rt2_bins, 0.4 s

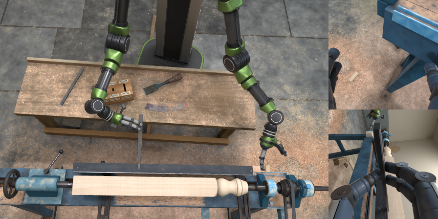R 635 -2 208, 8 100 0, 0 0 100, 0, tips 0 -8 145, 12 8 145, -12 8 145. L 566 701 89, 54 54 -64, 71 -71 0, 126, tips 0 75 145, 12 -74 147, -12 -74 147. Base. Camera 1000 168 1422, -38 -6 -92, -27 96 5

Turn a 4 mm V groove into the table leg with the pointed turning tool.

0 128 128 128 128 128 128 255 128 128 128 128 128 128 128 128 128 116 125 152 128 128 128 0 128 128 128 128 128 128 128 128 128 128 128 128
